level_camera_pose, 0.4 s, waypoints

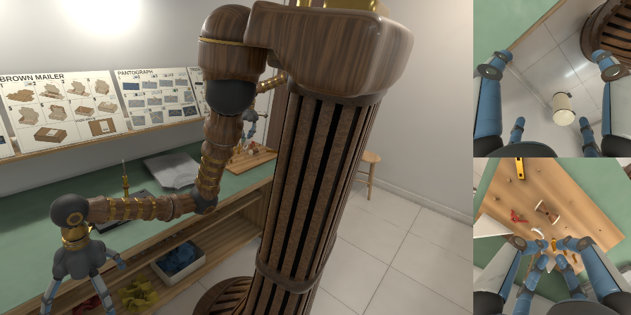R 125 637 1620, 0 100 -1, -76 -1 -65, 28, tips 0 -24 179, 24 0 179, 0 23 179, -24 0 179. L -360 722 518, 0 100 0, 56 0 83, 195, tips 0 110 179, 110 0 179, 0 -110 179, -110 0 179. Base. Camera 791, 4 45 89, 100 -10 0
R531659655500600499424499435028t500500500i500500500m500500500r500500500 L410681379500600500556500583195t500500500i500500500m500500500r500500500 B500500500

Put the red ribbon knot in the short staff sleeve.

R545670677500600499430499428028i500500501r500500501
